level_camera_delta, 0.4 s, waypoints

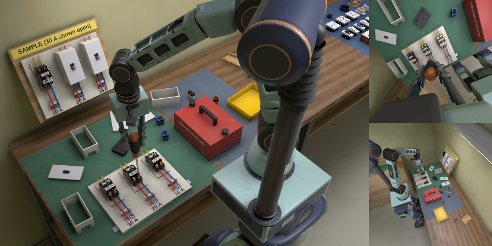R -144 894 801, 0 100 0, 91 -1 42, 32. Base. Camera 1920, 0 71 70, 100 -1 0

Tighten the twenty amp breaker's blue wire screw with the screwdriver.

R504500502499391500468
